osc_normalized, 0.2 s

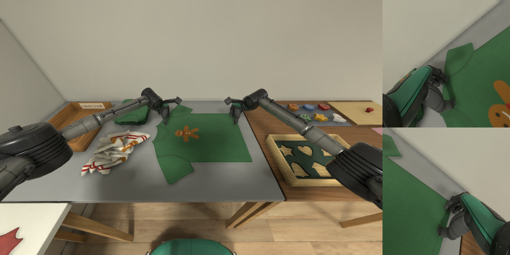R 691 -236 23, 1 1 -100, 100 0 1, 50, tips 15 15 125, 21 80 125, 4 80 125, -12 80 122, -28 82 109. L 689 137 22, -1 -2 -100, -100 -1 1, 50, tips 15 -14 124, 21 -79 125, 4 -79 125, -12 -80 122, -28 -82 109. Base. Head 0 36. Camera 149 0 482, 72 0 -70, 0 -100 0

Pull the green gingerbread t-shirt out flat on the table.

[-0.005, -0.006, 0.002, 0.000, 0.000, 0.000, -0.05, 0.000, 0.000, 0.000, 0.000, 0.000, 0.000, 0.000, 0.000, 0.000, 0.000, 0.000, 0.000, 0.000, 0.000, 0.000, 0.000, 0.000, 0.000, 0.000, 0.000, 0.000, -0.04, 0.000, 0.000, 0.000, 0.000, 0.000, 0.000, 0.000, 0.000, 0.000, 0.000, 0.000, 0.000, 0.000, 0.000, 0.000, 0.000, 0.000, 0.000, 0.000, 0.000]
